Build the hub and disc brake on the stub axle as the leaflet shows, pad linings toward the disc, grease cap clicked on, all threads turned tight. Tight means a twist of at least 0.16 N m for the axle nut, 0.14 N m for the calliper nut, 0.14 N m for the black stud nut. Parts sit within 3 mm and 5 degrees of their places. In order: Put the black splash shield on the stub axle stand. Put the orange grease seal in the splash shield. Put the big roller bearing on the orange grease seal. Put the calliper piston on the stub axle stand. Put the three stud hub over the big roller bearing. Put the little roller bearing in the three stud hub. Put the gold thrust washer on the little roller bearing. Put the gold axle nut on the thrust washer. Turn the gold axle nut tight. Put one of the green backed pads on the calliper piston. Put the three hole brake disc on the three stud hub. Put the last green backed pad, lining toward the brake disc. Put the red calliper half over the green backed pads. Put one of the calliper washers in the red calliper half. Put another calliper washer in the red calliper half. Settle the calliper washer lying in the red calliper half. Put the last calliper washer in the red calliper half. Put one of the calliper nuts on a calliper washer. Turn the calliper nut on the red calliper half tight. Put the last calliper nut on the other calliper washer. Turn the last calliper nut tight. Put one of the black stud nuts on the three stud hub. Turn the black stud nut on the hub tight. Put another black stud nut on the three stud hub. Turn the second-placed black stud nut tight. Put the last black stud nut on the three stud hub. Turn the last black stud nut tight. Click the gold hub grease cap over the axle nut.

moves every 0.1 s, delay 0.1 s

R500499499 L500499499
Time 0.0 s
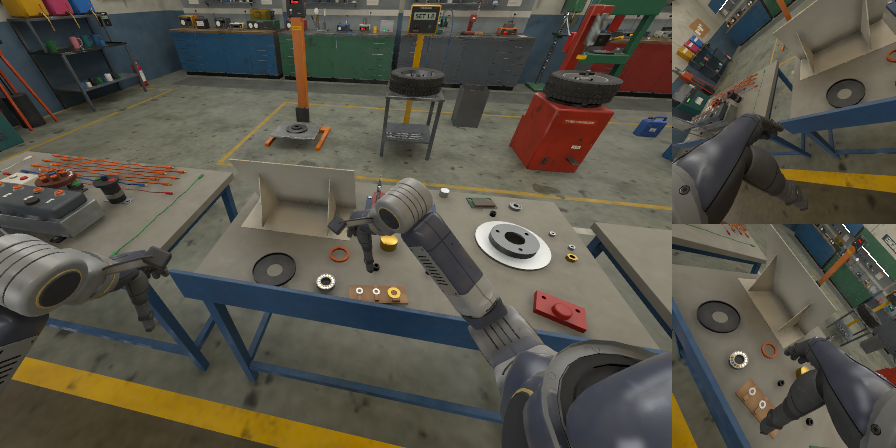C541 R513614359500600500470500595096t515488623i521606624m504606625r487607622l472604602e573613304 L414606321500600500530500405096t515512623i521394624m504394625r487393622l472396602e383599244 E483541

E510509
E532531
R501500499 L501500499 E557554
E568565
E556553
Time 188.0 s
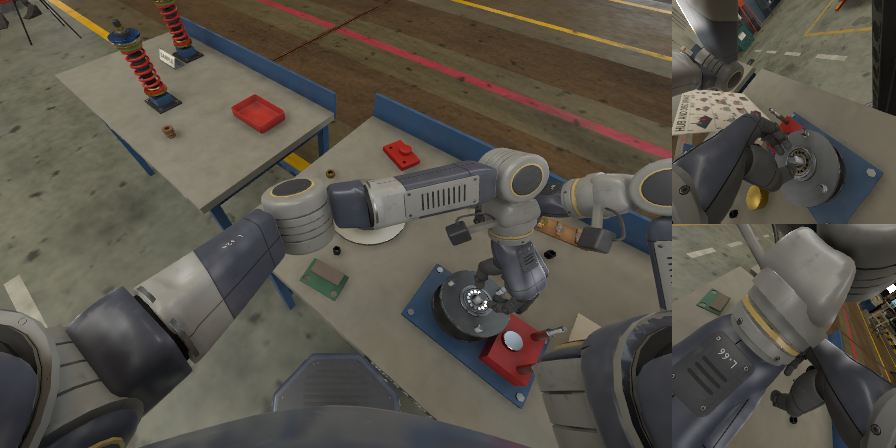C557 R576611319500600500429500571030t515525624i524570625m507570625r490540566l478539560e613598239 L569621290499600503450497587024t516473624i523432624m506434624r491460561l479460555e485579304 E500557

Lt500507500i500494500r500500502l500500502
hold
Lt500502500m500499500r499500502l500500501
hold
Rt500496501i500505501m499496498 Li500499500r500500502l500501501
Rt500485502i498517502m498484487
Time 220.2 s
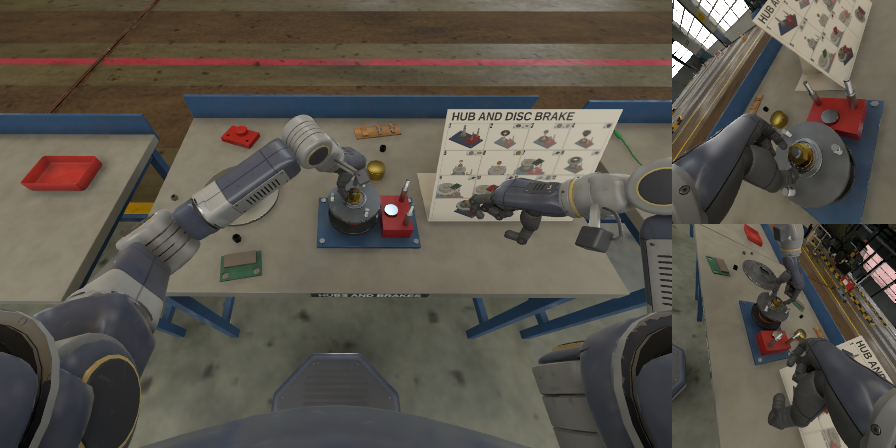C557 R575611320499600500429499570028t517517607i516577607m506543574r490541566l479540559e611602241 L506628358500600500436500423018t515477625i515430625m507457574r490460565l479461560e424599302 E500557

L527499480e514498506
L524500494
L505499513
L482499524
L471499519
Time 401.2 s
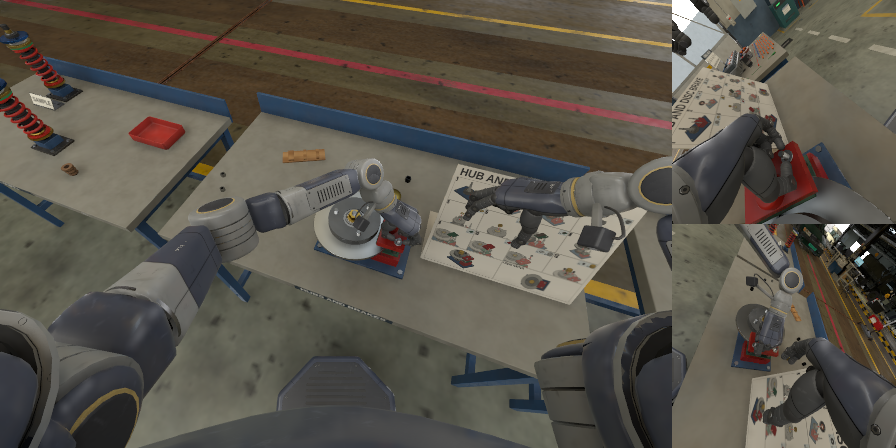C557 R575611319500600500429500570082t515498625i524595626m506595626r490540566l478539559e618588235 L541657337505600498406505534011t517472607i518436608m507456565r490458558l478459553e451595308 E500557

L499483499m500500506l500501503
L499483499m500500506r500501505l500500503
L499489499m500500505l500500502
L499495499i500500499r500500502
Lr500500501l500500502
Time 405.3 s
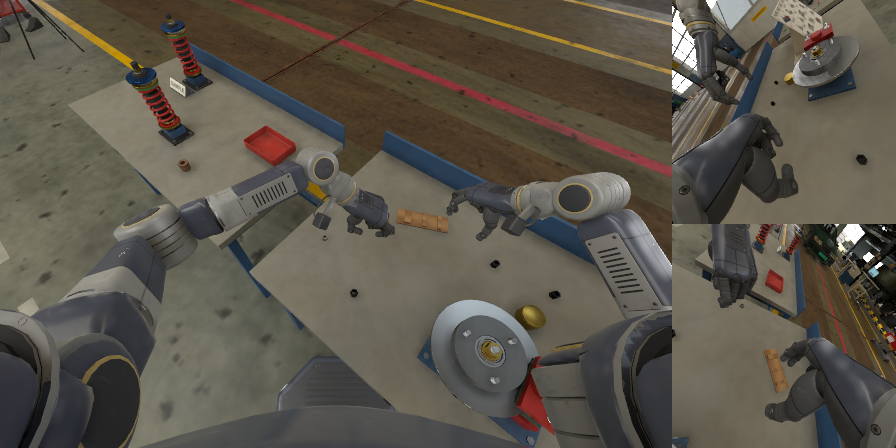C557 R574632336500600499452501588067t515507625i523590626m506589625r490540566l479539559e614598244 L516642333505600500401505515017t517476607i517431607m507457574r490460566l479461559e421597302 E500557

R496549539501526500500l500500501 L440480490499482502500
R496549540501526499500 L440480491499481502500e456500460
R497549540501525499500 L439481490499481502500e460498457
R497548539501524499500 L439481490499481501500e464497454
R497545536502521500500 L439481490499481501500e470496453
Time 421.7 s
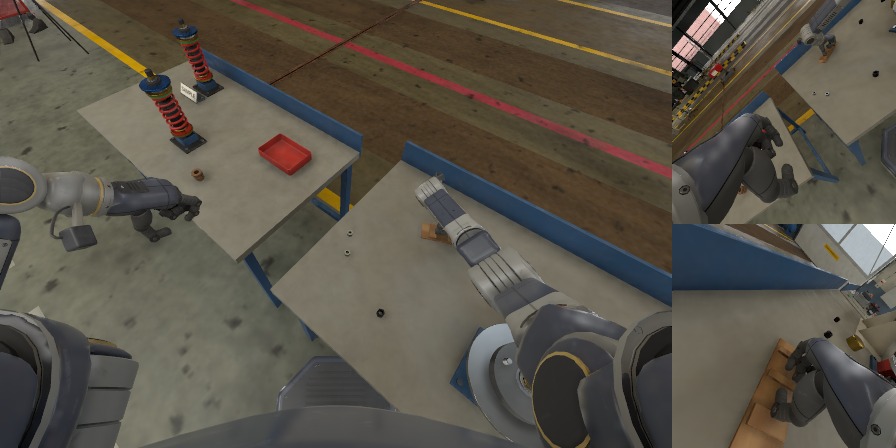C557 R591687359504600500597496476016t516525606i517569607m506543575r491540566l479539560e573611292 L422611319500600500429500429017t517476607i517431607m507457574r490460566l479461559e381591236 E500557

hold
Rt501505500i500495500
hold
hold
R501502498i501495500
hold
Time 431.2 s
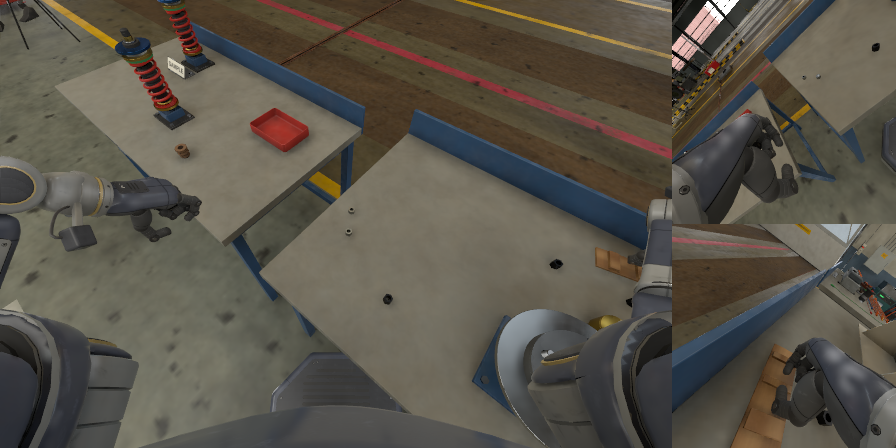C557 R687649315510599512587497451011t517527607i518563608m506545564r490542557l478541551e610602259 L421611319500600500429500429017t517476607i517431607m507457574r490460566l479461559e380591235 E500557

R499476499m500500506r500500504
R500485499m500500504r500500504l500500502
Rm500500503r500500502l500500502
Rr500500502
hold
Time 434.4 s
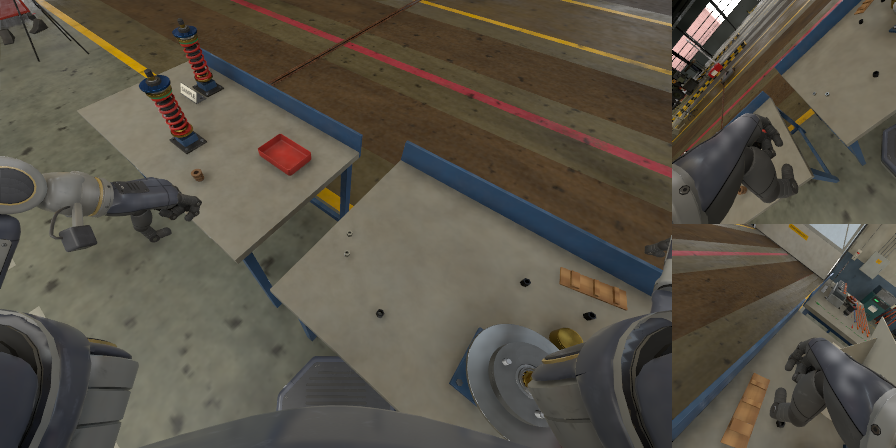C557 R687639315510599512587497451016t517525607i517569608m506543574r490540566l479539560e612599258 L422611319500600500429500429017t517476607i517431608m507457574r490460566l479461559e380591235 E500557

Lt500530515i499471513
Lt500529507i500478505
Lt498519500i501486499
Lt498508499
hold
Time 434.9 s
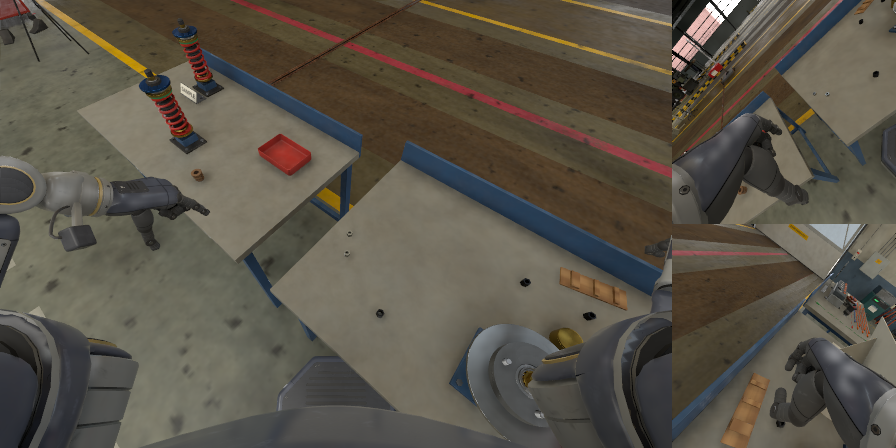C557 R687639315510599512587497451016t517525607i517569608m506543574r490540566l479539560e612599258 L421611319500600500429500429067t517509624i515397624m507457574r490460566l479461559e380591235 E500557

Lt499501500
R494498499500497500500 L503502500t499489502i499508502
R486496500500492500500 L510508503t500489501i500512502
R475493500500486500500 L520515508500501500500t500486501i500512501
R466490500499478500500 L531523514i500511500
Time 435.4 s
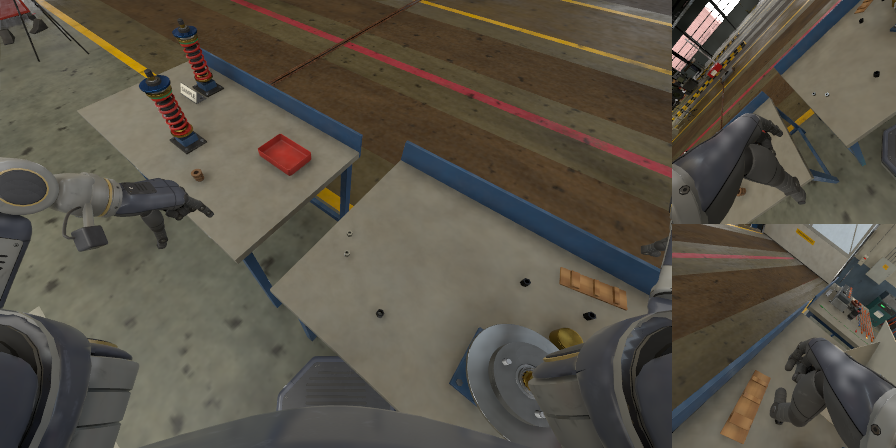C557 R683638315509599513591497459016t517525607i517569608m506543574r490540566l479539560e611601256 L424613320500600500429500429058t515504625i515404626m507457574r490460566l479461559e380592236 E500557

R461490500498472500500 L539530518500502500500i500511500
R460490501498469500500e486515470 L545534520t500497498i500512500e510514531
R461490502498467500500e488511471 L548536521501502500500t500491500i500511500e513515533
R462490501498466500500e489509474 L548537522501502500500t500489500i500511500e516516535
R462490501498466501500e485512482 L548537522501502499500t500489500i500511500
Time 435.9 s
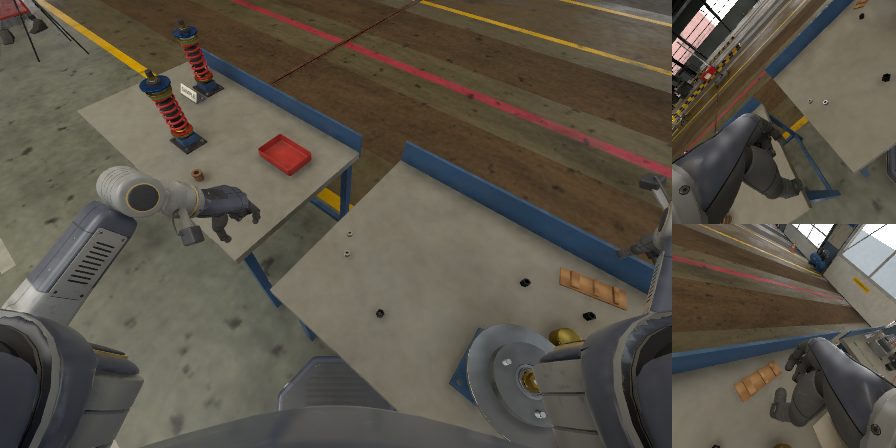C557 R664633316503599513600496506016t517525607i517569608m506543574r490540566l479539560e604610240 L445629330499600500427499431039t515493624i515420626m507457574r490460566l479461559e385599252 E500557

R462489502498466501500e480516494 L549536522501502499500t500491500i500506500
R460489502498466500500e477518502 L549537522500503500500t500491500i500504500
R457489502498466500500e478517507 L548537522500503500500t500497500i500507499
R452488502498467500500e478516512 L548537522501502500500t502482495i503522493m500500498r500500498l500500498
R446486502498467500500e483512510 L548537522501502499500t500496499i500503499m499500500r499500500l500500501
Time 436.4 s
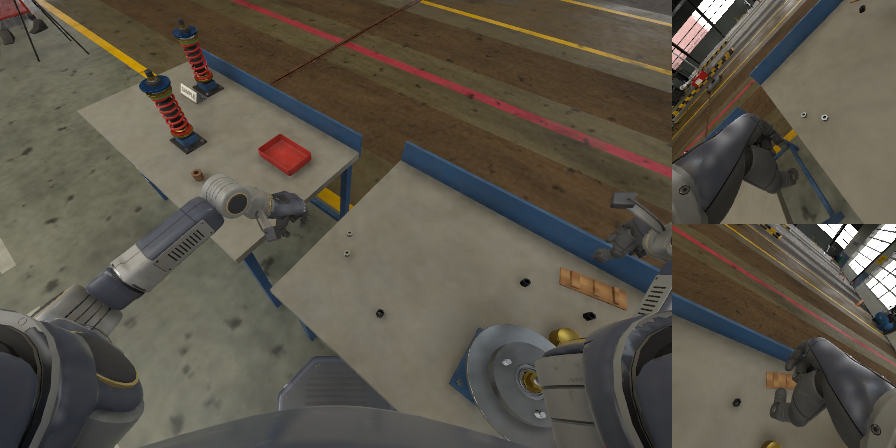C557 R639627317496600508572497569016t517525607i517569608m506543574r490540566l479539560e593619237 L474651344499600499423499436017t515478625i515434625m507457574r490460566l479461559e397606272 E500557

R445486501499467499500 L547536522501502499500i499492502r500500501l500500501
R449487501499466498500 L547536522501502500500t499506502l500500501
R454488501499466499500 L546535522i499494501m500500501
R458489501499466499500 L543532520501501499500
R461490501500466499500 L535526517
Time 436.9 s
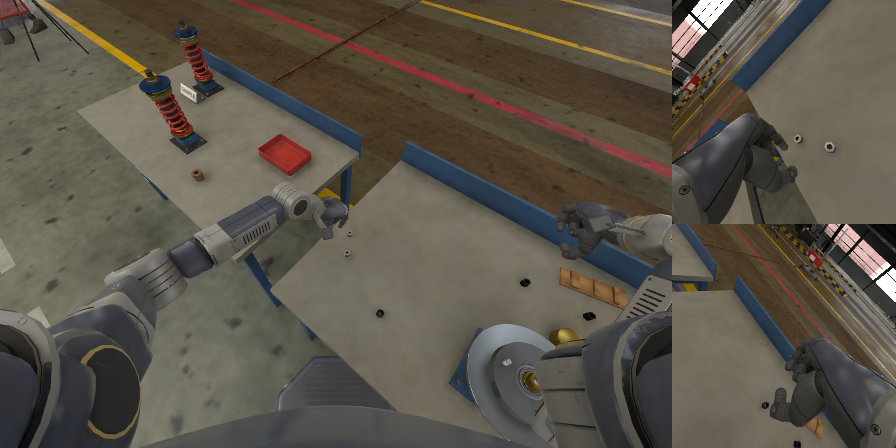C557 R612620318496600504518497598016t517525607i517569608m506543574r490540566l479539560e588622239 L500671356499600499421498439016t515475624i515432625m506457574r490460566l479461560e418609289 E500557

R461490502500466498500e515491503 L524518512
R460490501499467498500e519488504 L513509507502500499500
R459490500499467498500e521486506 L504503503
R459489501499468499500e520486512
R459489501499470499500e517487517 L498499500500500500500
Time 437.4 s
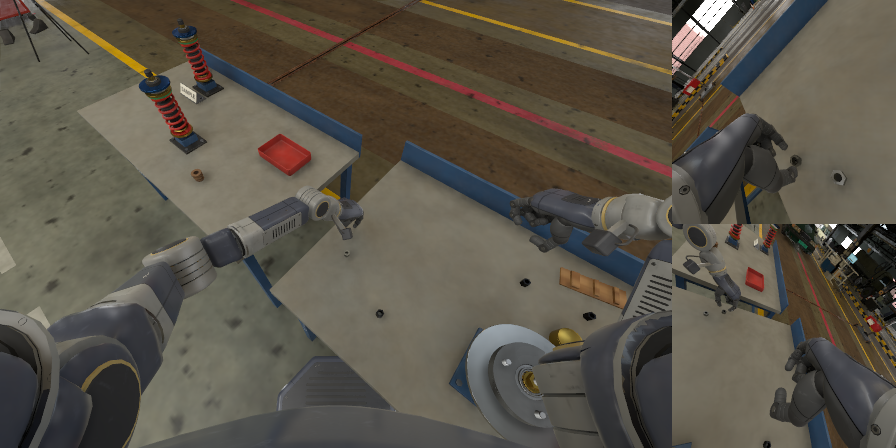C557 R591615319499600501457498590016t517525607i517569608m506543574r490540566l479539560e595617241 L509678360500600500420500439016t515476624i515432625m506457575r490460566l479461560e430609296 E500557

R463491502500475499500e514488516
R470493501500482499500e514487509
R480495500500490500500e512489504
R491497498 L500499498
hold
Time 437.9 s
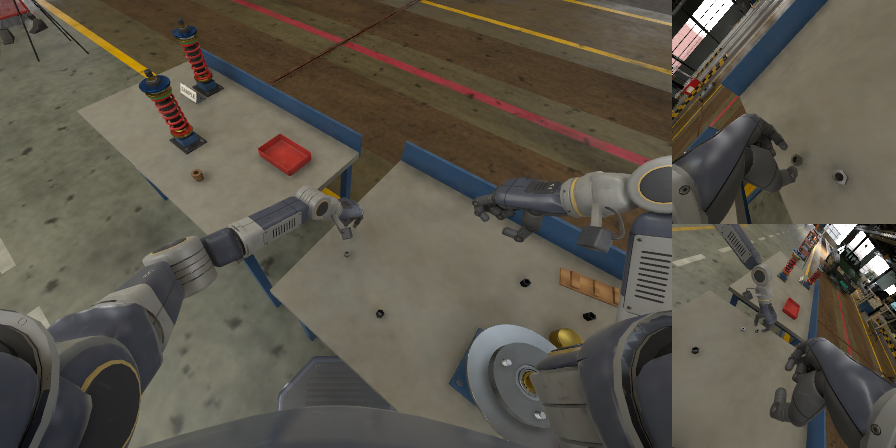C557 R576611320500600500428500570016t517525607i517569608m506543574r490540566l479539560e603610247 L509678360500600500420500440016t515476624i515432625m506457575r490460566l479461560e430608296 E500557

R500499499500500500500
L499499499
hold
hold
hold
R498499499 L497499499
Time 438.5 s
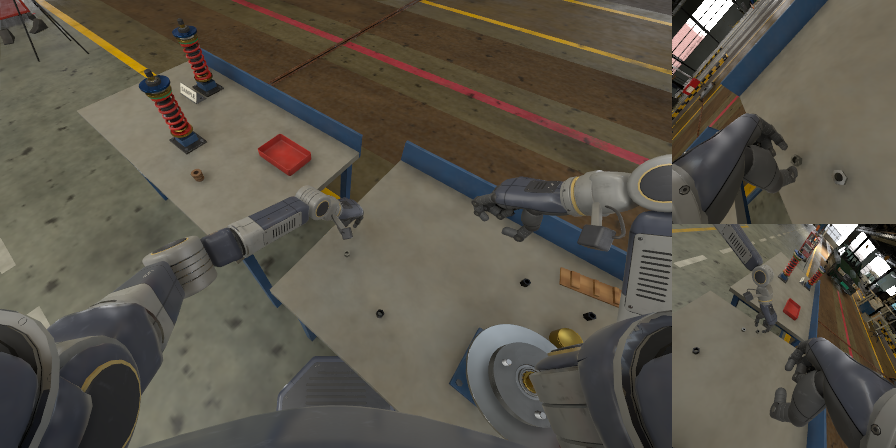C557 R576611320500600500428500570016t517525607i517569608m506543574r490540566l479539560e604610247 L509678360500600500420500440016t515476624i515432625m506457575r490460566l479461560e430608296 E500557

hold
R498499499
hold
hold
L500505499
L502512499e506499503
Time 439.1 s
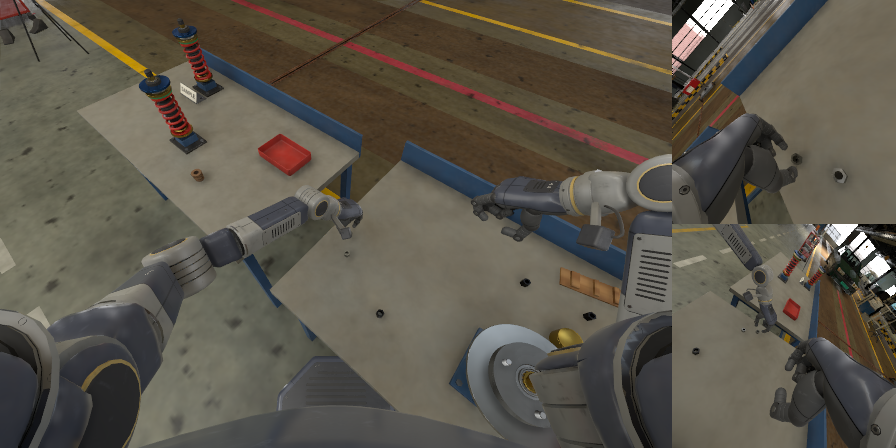C557 R575611320500600500428500570016t517525607i517569608m506543574r490540566l479539560e604610247 L508678360500600500420500440016t515476624i515432625m506457575r490460566l479461560e430609296 E500557

L501516499
L500514500
L500508499
L499502499
hold
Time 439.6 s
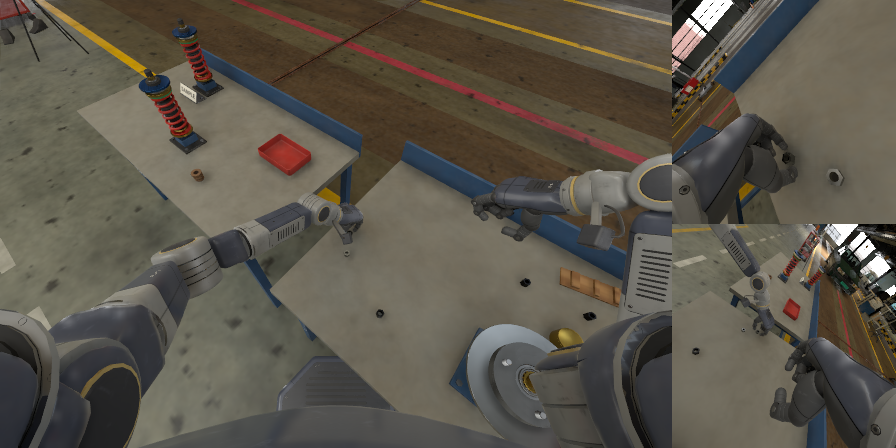C557 R575611320500600500428500570016t517525607i517569608m506543574r490540566l479539560e604610247 L509685360500600500420500440016t515476624i515432625m506457575r490460566l479461560e433609296 E500557

hold
Lt500495500i500505500
hold
Lt500495500i500505500
Lt500496500i500505500
Lt500496500i500505500
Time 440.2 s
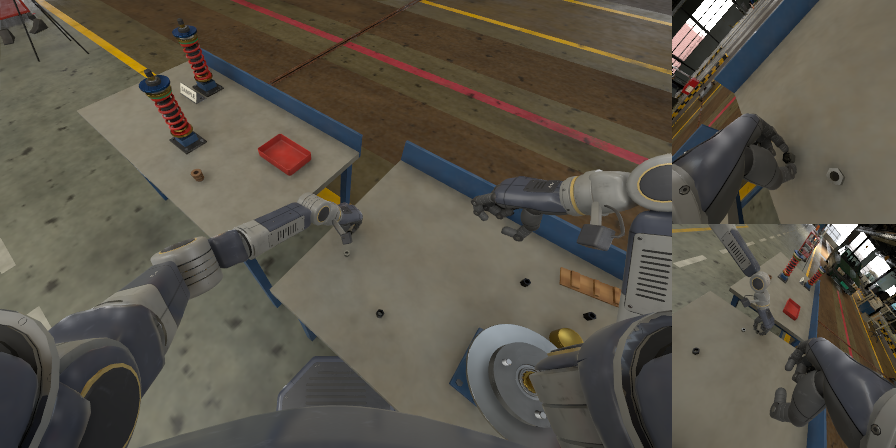C557 R575611320500600500428500570016t517525607i517569608m506543574r490540566l479539560e604610247 L509685361500600500420500440009t515470624i515436625m506457575r490460566l479461560e433609296 E500557

Lt500496500i501505500
Lt499500500i500502500
Lt500493498i501508497m500500499r500500499l500500499
Lt501485495i502515494m500500497r500500497l501500497
Lt503480492i504519492
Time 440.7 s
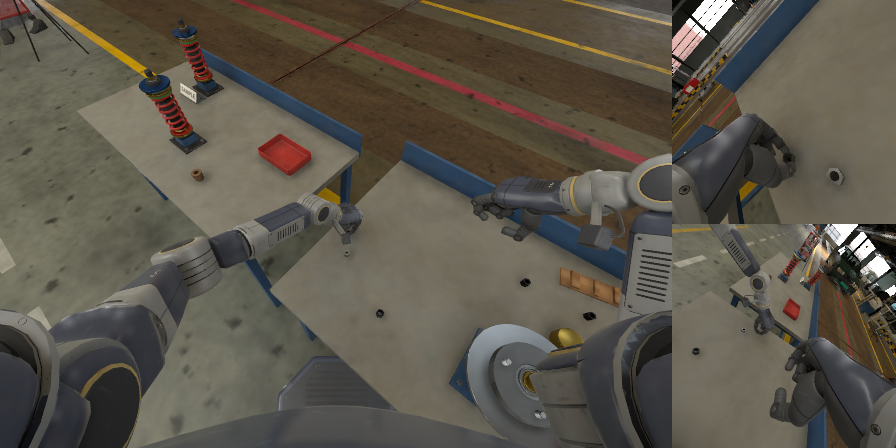C557 R575611320500600500428500570016t517525607i517569608m506543574r490540566l479539560e604610247 L509685361500600500420500440005t515468624i516440625m506457574r490460566l478461559e433609296 E500557

Li503518493m500500497r500500497l501499497
Lm500500497r500500497l501500497
Lt502481494m500500497l500500498
Lm500500497r500500497l500500498
hold
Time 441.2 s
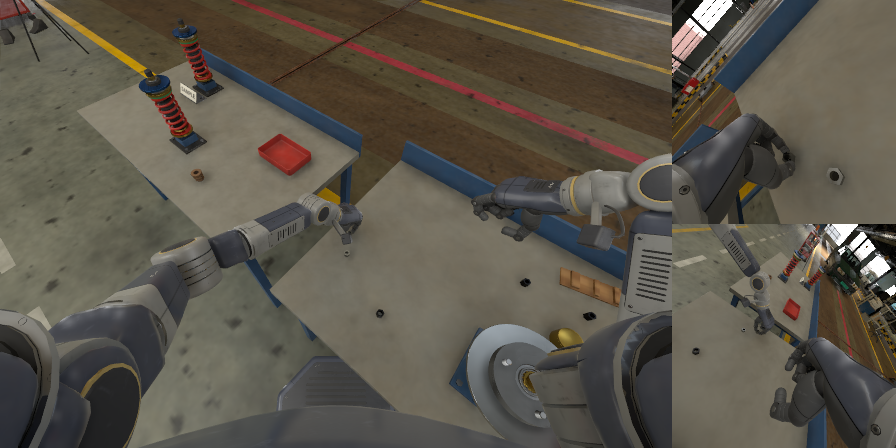C557 R575611320500600500428500570016t517525607i517569608m506543574r490540566l479539560e604610247 L509685361500600500420500440003t515467624i516441625m506456569r491460561l479461555e433609296 E500557

L500495496500502500500m500500497r500500497l500499498
L502488492500504500500
L505479486501508500500m500500497r499499498l500499498
L508469479500514500500
L511459473500520500500t503481493m500500497r500499499l500499499
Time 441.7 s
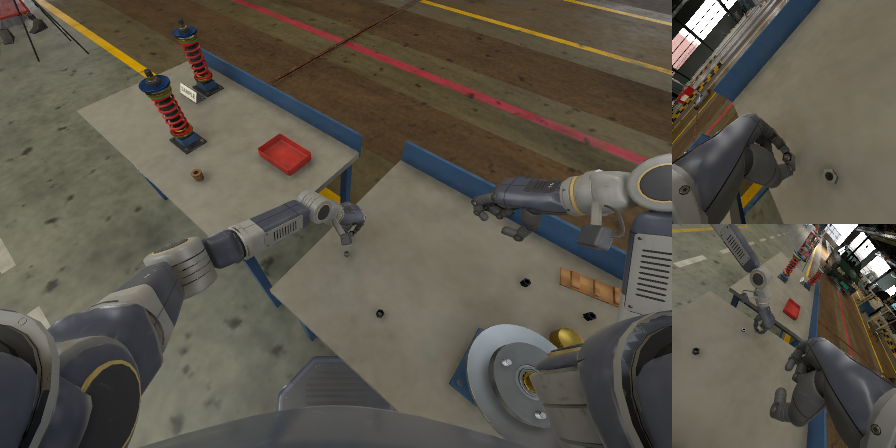C557 R575611320500600500428500570016t517525607i517569608m506543574r490540566l479539560e604610247 L511679356500600501415500447003t515467624i516441625m506456565r490459558l479459552e431609296 E500557

L513452469500525500500e489485510
L514449467500529500500m500499498r500499499l500499499e493481514
L514449466499530500500e498480516
L513451468499527500500e503480516
L512455471499523500500r500498499e505482515
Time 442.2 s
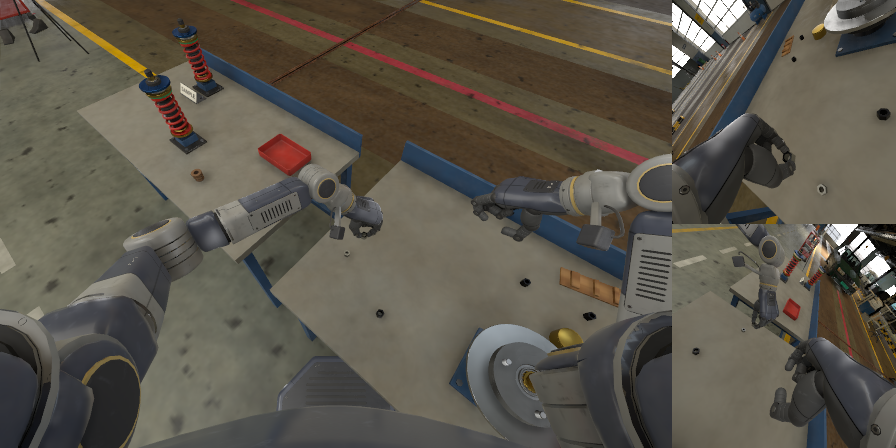C557 R575611320500600500428500570016t517525607i517569608m506543574r490540566l479539560e604610247 L518653340500600501400500493004t516467624i516441625m506455562r490458556l478458551e426601301 E500557

L510464476499518500500e506485512
L507474482499511500500e505489509
L504484489499506500500
hold
hold
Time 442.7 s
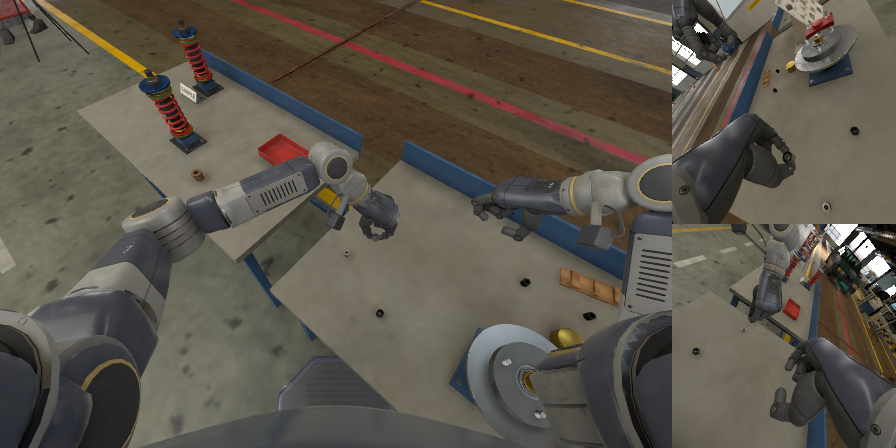C557 R575611320500600500428500570016t517525607i517569608m506543574r490540566l479539560e604610247 L522639331499600500401499517004t516467624i516441625m506455562r490457556l478458551e427594306 E500557

hold
hold
B499499497
B497494489
B493486477
B488478464
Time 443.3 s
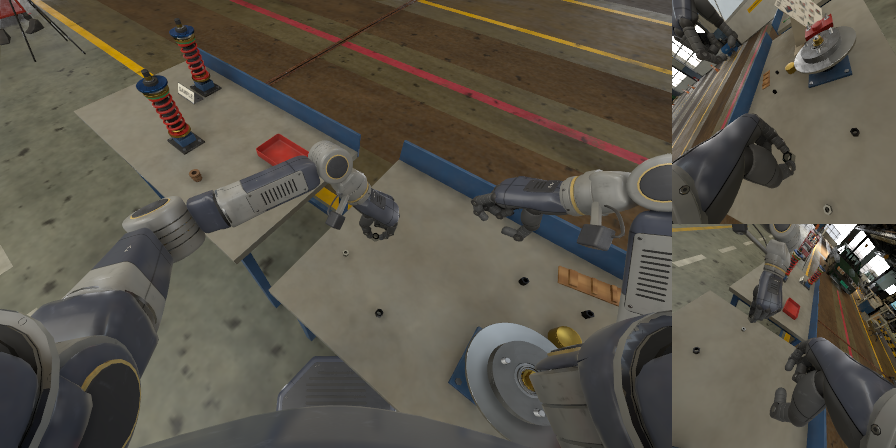C557 R576610320500600500428500570016t517525607i517569608m506543574r490540566l479539560e605610247 L523639331500600500401500517004t516467624i516441625m506455562r490457556l478458551e429594306 E500557

B484472453
B481467444
L502499497501500500500 B478462436
B476459430
B474457426
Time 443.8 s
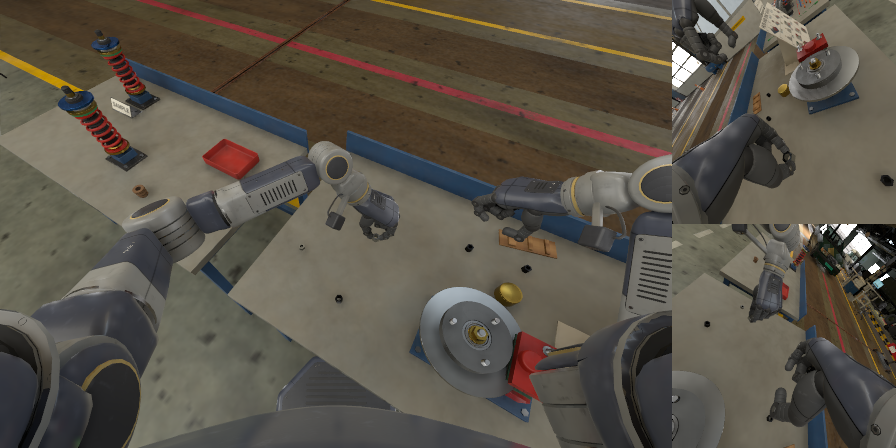C557 R576611319500600500428500570016t517525607i517569608m506543574r490540566l479539560e604610246 L523639330500600500401500516004t516467624i516441625m506455562r490457556l478458551e428594306 E500557

B473456423
B473455423
B474456425
B475459430
B478463436
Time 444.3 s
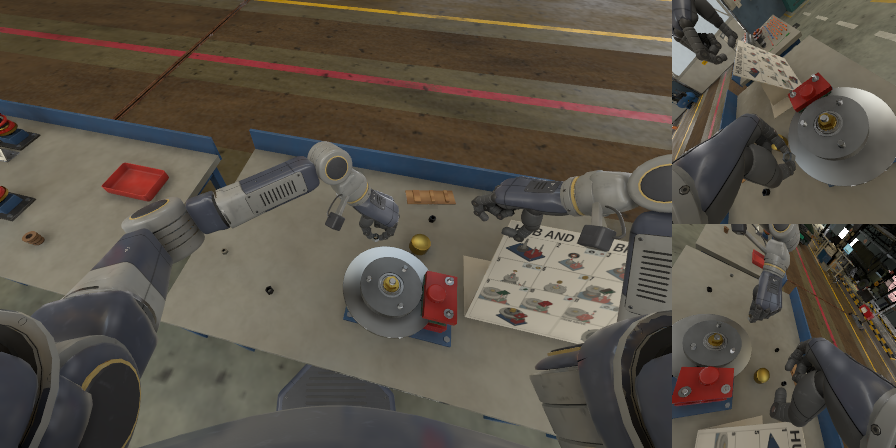C557 R575611320500600500428500570016t517525607i517569608m506543574r490540566l479539560e603610247 L522639331500600500401500516004t516467624i516441625m506455562r490457556l478458551e427594306 E500557

B481467443
B484472452
B488478463
B492485475
B496493487
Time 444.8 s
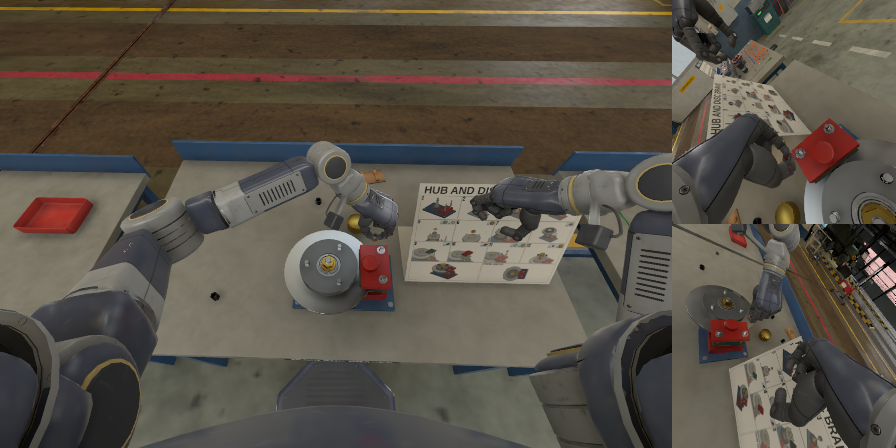C557 R575611320500600500428500570016t517525607i517569608m506543574r490540566l479539560e603610248 L522639331500600500401500516004t516467624i516441625m506455562r490457556l478458551e426594307 E500557

hold
L497499500
hold
L501499498
hold
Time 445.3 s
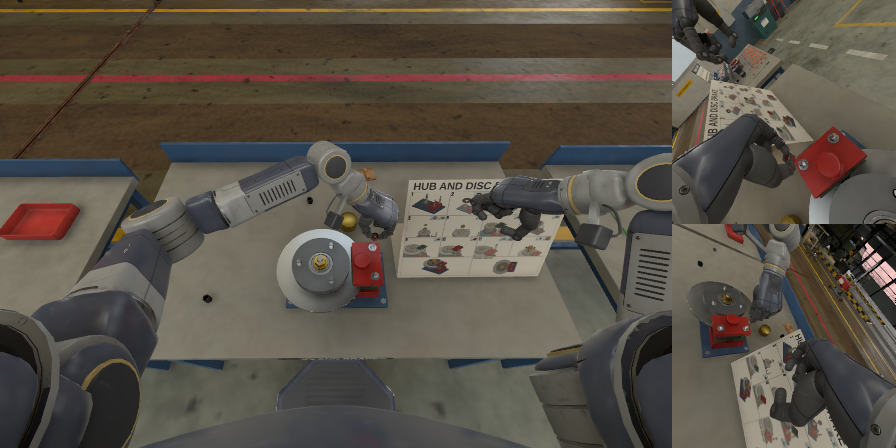C557 R575610320500600500428500570016t517525607i517569608m506543574r490540566l479539560e605610247 L523639331500600500401500516004t516467624i516441625m506455562r490457556l478458551e428594306 E500557

hold
hold
hold
L498501500
L498508500
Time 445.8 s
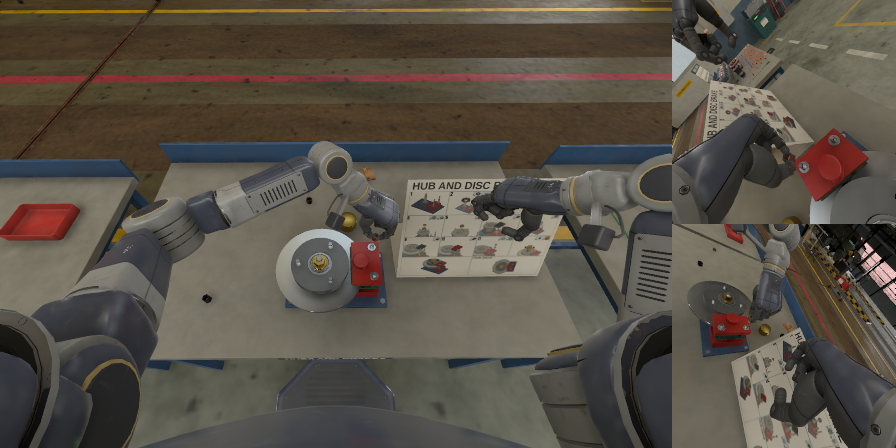C557 R575611320500600500428500570016t517525607i517569608m506543574r490540566l479539560e604610247 L522639331500600500401500516004t516467624i516441625m506455562r490457556l478458551e427594306 E500557

L499516501
L499520502500499499500
L499519502
L498512501
hold
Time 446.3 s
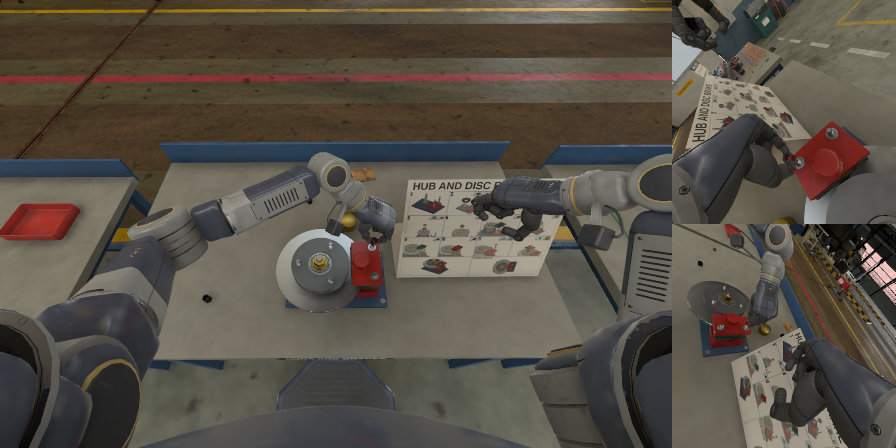C557 R575611320500600500428500570016t517525607i517569608m506543574r490540566l479539560e604610247 L522647332501600500401501516004t516467624i516441625m506455562r490457556l478458551e428598304 E500557

hold
hold
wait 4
L499500499
L499504499
L499508499
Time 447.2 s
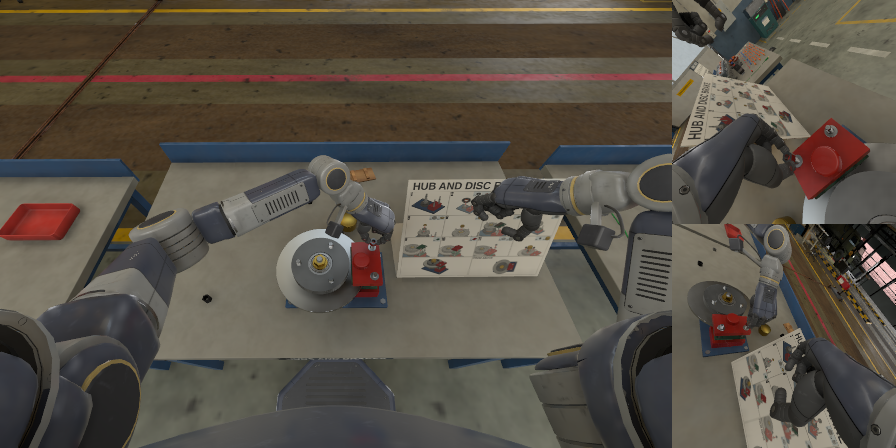C557 R575611320500600500428500570016t517525607i517569608m506543574r490540566l479539560e604610247 L522648332501600500401501516004t516467624i516441625m506455562r490457556l478458551e428599304 E500557

L499510499
L500509499
L500505499
L499502499
hold
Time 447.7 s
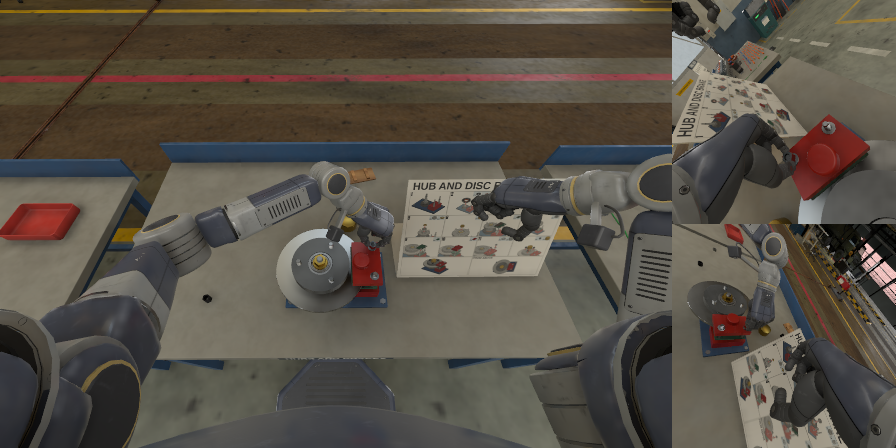C557 R575611320500600500428500570016t517525607i517569608m506543574r490540566l479539560e604610248 L523652333501600500401501516004t516467624i516441625m506455562r490457556l478458551e429600303 E500557

hold
L499500499
hold
hold
hold
L499499499
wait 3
L499500499t501486496i502513496
L499501499t500496499i500504499
Lt500501500i500499500
Lt500502500i500498500
Lt500502500i500498500
hold
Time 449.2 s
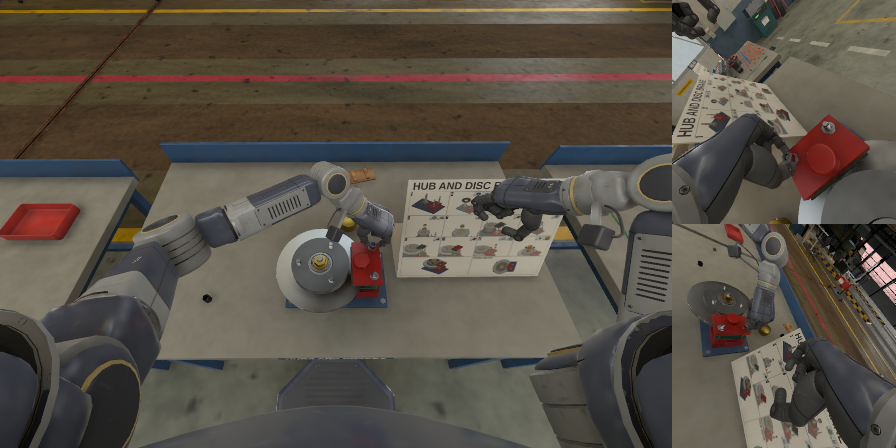C557 R575611320500600500428500570016t517525607i517569608m506543574r490540566l479539560e604610247 L522652333501600500401501516007t516469624i516439625m506455562r490457556l478458551e429600303 E500557

hold
Lm500500502r500501502l500501501
R499499498 L499499499i500499500m500501507r500504504l501503503
L499501503m500501505r500501505l500501504
L499503506m500501507r500501503l500501503
L500502508t499501500m500500505r499499504l500501506
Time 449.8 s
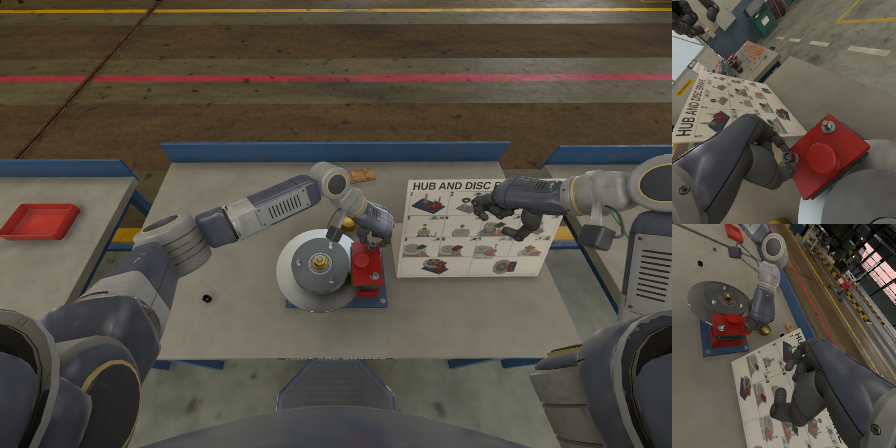C557 R575611320500600500428500570016t517525607i517569608m506543574r490540566l479539560e604610247 L522652333501600500401501516008t516470624i516437625m506456567r490459559l478460553e429600303 E500557

L500500508m500500505r499500504
L500499504500501501500i499500500l501500504
L499499500m500500502r500500502
hold
Lr500501501
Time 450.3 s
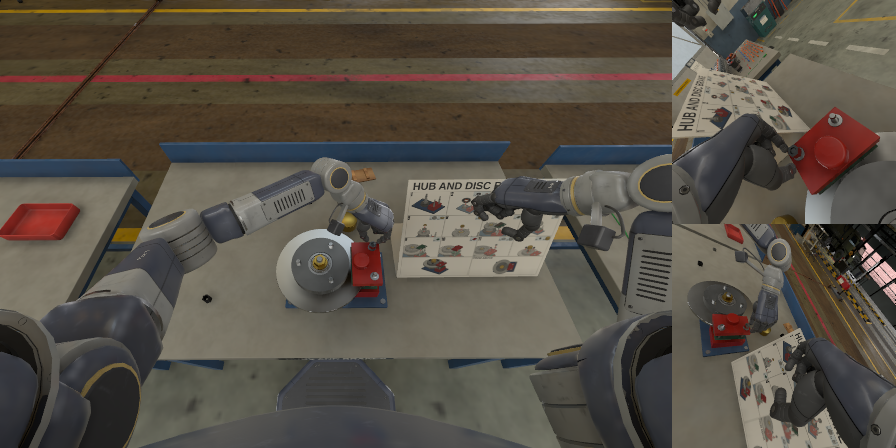C557 R575611320500600500428500570016t517525607i517569608m506543574r490540566l479539560e604610247 L523653336500600500401500517009t515471624i515436626m506457574r490459565l479461559e432599304 E500557

hold
Lr500501501
L499500499
hold
L499500498
hold
L499500499
hold
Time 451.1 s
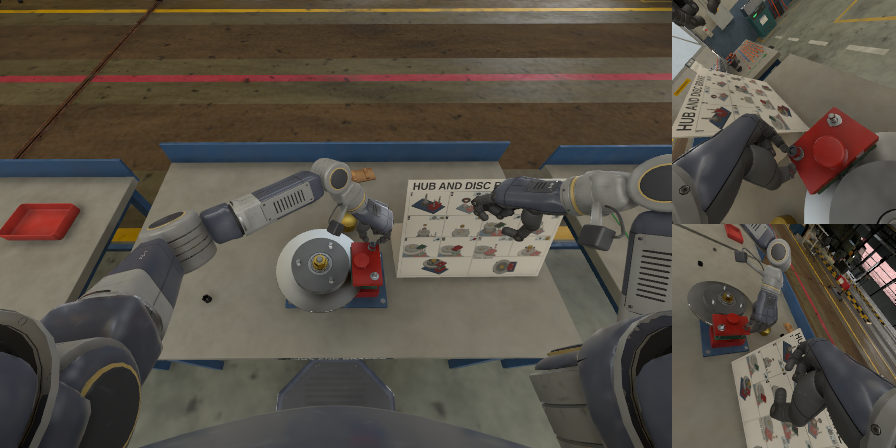C557 R575611320500600500428500570016t517525607i517569608m506543574r490540566l479539560e604610247 L523653336500600500401500516009t515471624i515436626m507457574r490460566l479461560e432600304 E500557

L497499499
L493499499
L490500489
L491500474
L499499472
L509500481500500500500e502501500
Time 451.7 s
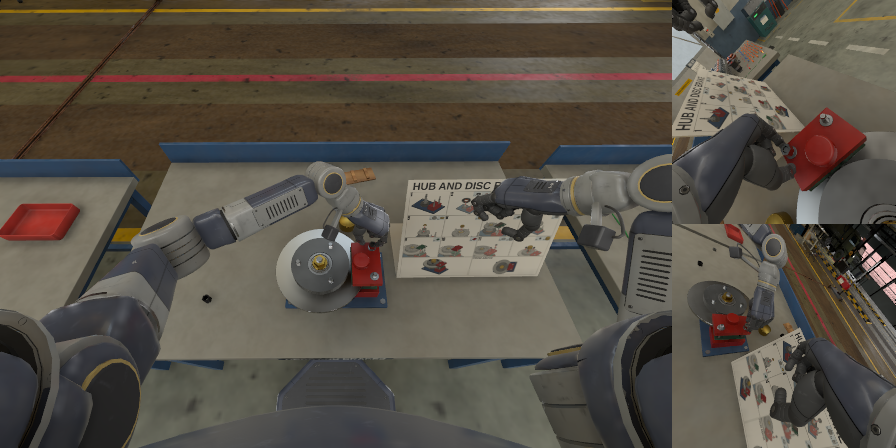C557 R575611320500600500428500570016t517525607i517569608m506543574r490540566l479539560e604610247 L520653331500600500401500516012t515471624i514431626m507457574r490460566l479461560e427602301 E500557

L513500503e513494509
L511499524
L500499527
L489499517t496496500
L484500495
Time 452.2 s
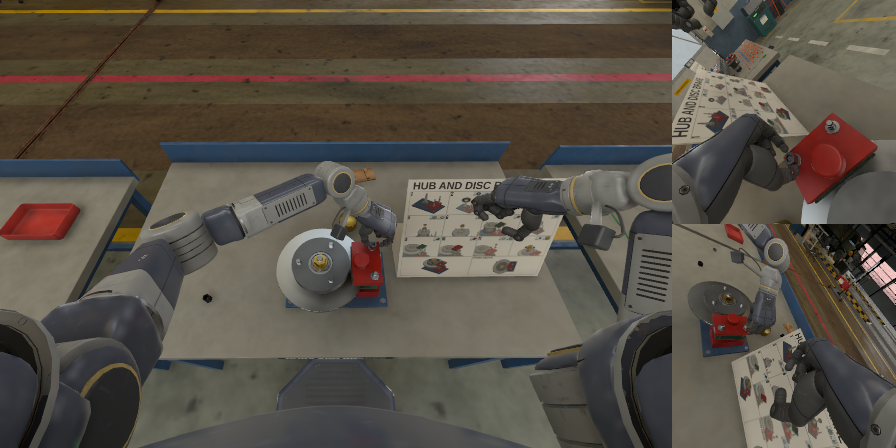C557 R575610320500600500428500570016t517525607i517569608m506543574r490540566l479539560e604610248 L524653335500600500401500516012t516473625i515436626m507457574r490460566l479461560e432600304 E500557

L487499473t500499500
L498499470
L509500481i501506499e504500501
L514500504e514493510
L511500524
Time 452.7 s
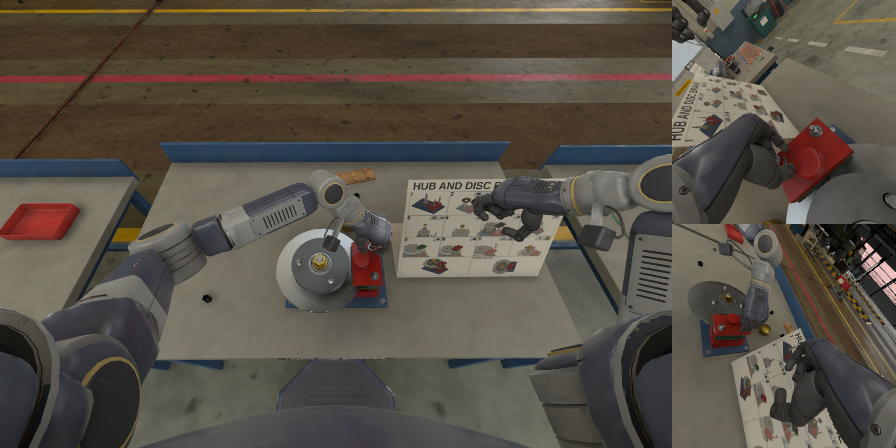C557 R575610320500600500428500570016t517525607i517569608m506543574r490540566l479539560e604610247 L521653328500600500401500516009t515470625i515435626m507457574r490460566l479461560e427602300 E500557

L500499527
L489499517t495497499
L484500494
L487499473
L497499471
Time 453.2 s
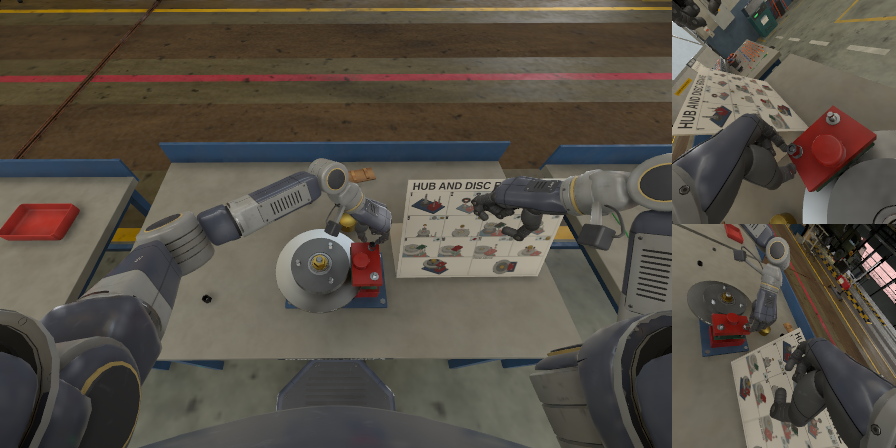C557 R575611320500600500428500570016t517525607i517569608m506543574r490540566l479539560e604610247 L521653334500600500401500516009t515471624i515436626m507457574r490460566l479461560e429601302 E500557

L509500481e504500501
L514500504e514493510
L512500524
L501499527
L489499517
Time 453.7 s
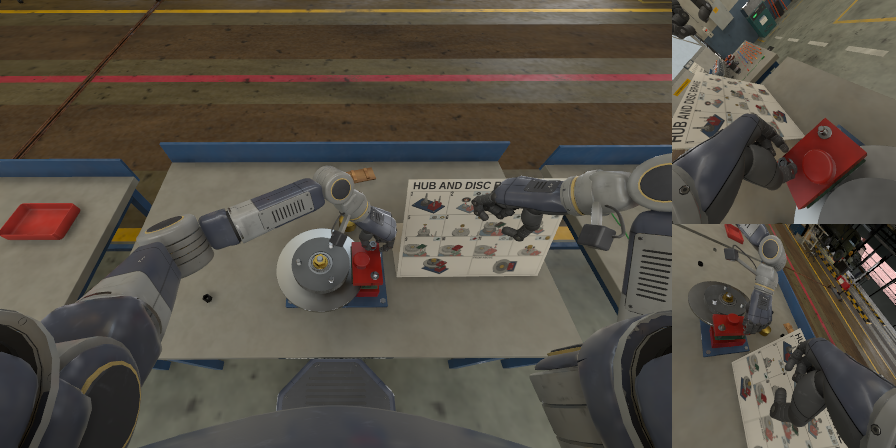C557 R576610320500600500428500570016t517525607i517569608m506543574r490540566l479539560e604610248 L524653332500600500401500516012t519474625i515436626m507457574r490460566l479461560e431600304 E500557

L484499495
L486499473t500499500
L496500470
L509500481e504500501
L514499504
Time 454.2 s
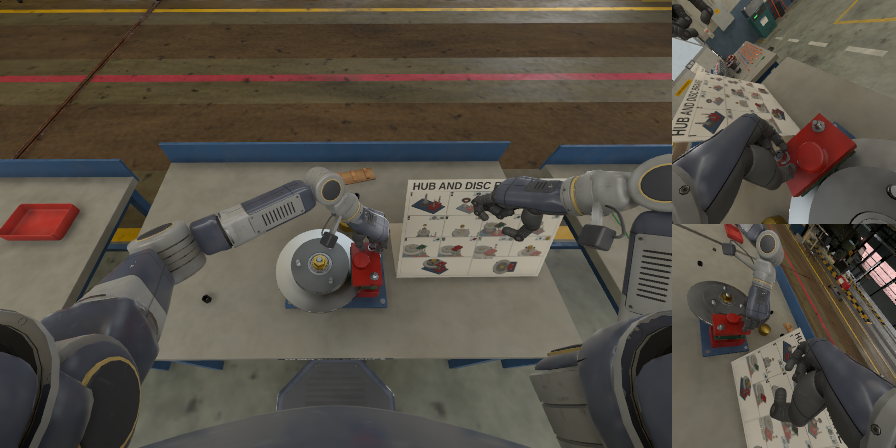C557 R575610320500600500428500570016t517525607i517569608m506543574r490540566l479539560e604610247 L520653329500600500401500516010t515470624i515434626m507457574r490460566l479461560e426603300 E500557

L512500524
L501500527
L489499516
L484499494
L486499474e481507489
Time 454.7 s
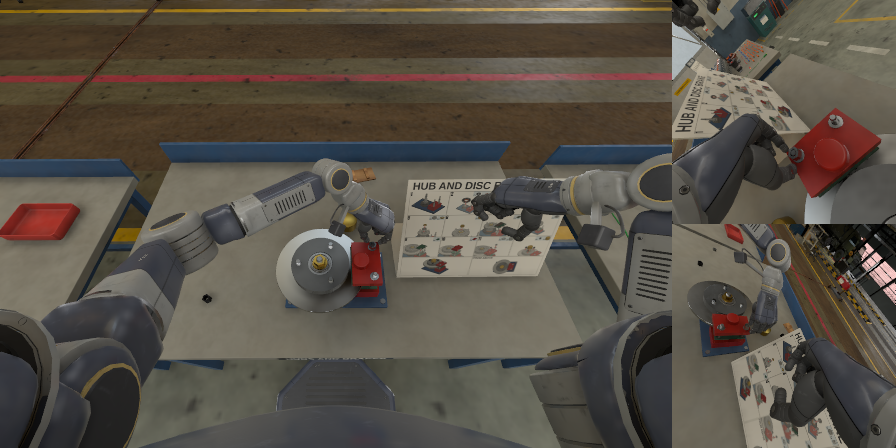C557 R575611320500600500428500570016t517525607i517569608m506543574r490540566l479539560e604610247 L522653336500600500401500516010t515471624i515436626m507457574r490460566l479461560e431600303 E500557

L497499471e489505492
L509500481e504501500
L514500503
L511500524
L500499527
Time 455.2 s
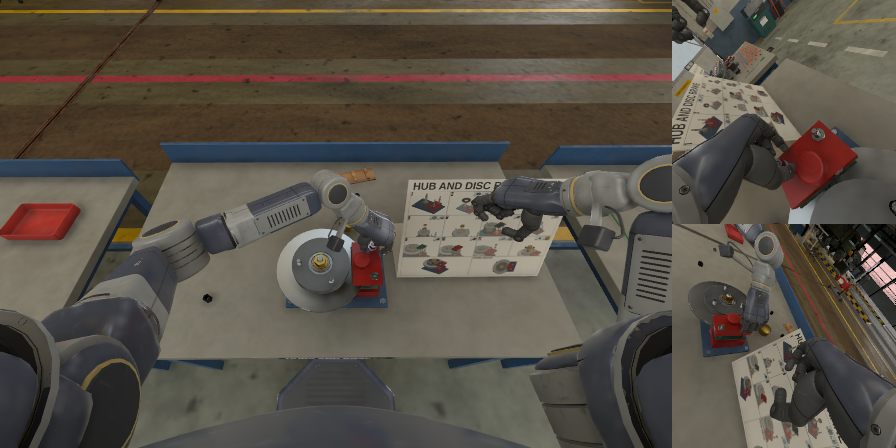C557 R576611320500600500428500570016t517525607i517569608m506543574r490540566l479539560e604610248 L524653329500600500401500516009t515471624i515436626m507457574r490460566l479461560e430602302 E500557

L489499516
L484500494
L487499474e481507489
L498499471
L509500481
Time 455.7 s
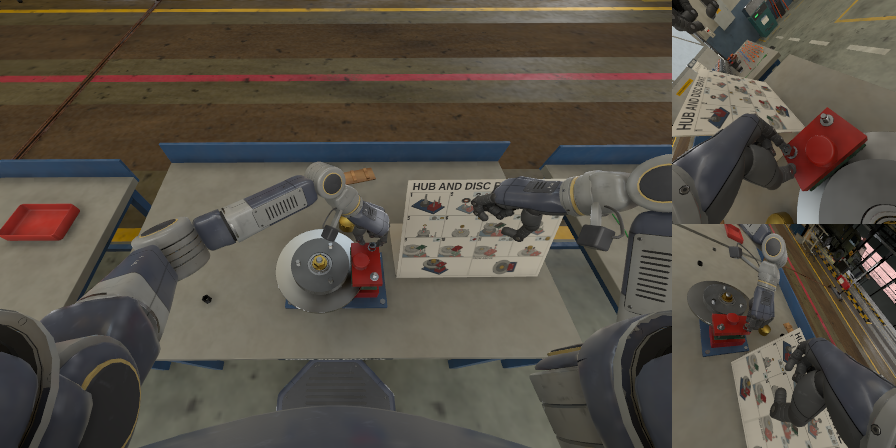C557 R575611320500600500428500570016t517525607i517569608m506543574r490540566l479539560e603610247 L520653331501600500401501516012t515471624i514431627m507457574r490460566l479461560e427602300 E500557

L514500503
L511500524
L500499527
L489499517
L485499494
